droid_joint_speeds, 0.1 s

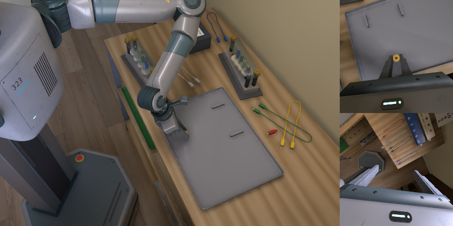R joints 22 131 -9 118 131 -87 15, 332 -502 1227, 0 0 -100, 0 -100 0, 128. L joints 84 30 -115 128 -130 88 135, 510 162 807, 37 20 -91, 49 -87 0, 24. Torso joints 698. Base. Camera 643 -458 1789, -17 57 -80, 97 26 -2

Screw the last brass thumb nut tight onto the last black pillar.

[0.00, 0.00, 0.01, 0.00, 0.00, 0.00, 0.00, 0.00, 0.21, 0.27, 0.07, 0.02, 0.17, -0.11, -0.30, 1.00, -0.001, 0.000, 0.000, 0.00]
